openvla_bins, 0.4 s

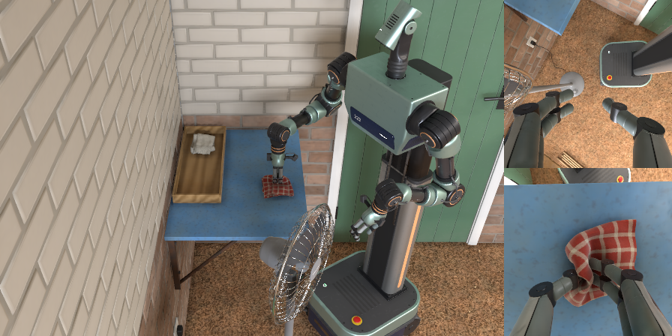R 108 50 2282, 0 82 58, 0 58 -82, 0, tips 0 -11 145, 12 8 146, -12 6 146. L 397 233 1908, -21 65 73, 88 -20 43, 42, tips 0 30 146, 12 -29 146, -12 -29 147. Base. Camera 2322, -1 -78 -63

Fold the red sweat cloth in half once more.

124 99 93 131 137 135 0 128 128 128 128 128 128 128 128 128 128 128 128 128 128 128 86 128 128 128 128 128 128 128 128 128 128 128 128
